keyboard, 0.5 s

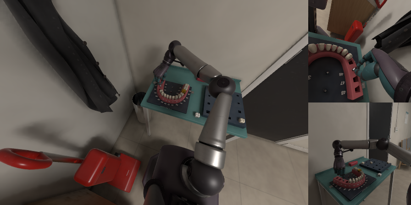R 46 532 523, 0 100 0, -77 0 -64, 0, tips 15 36 124, 16 58 125, 7 45 63, -10 43 56, -22 42 51. Base. Camera 1416, 0 83 56, 100 0 0

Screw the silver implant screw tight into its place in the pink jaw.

> f12 x1
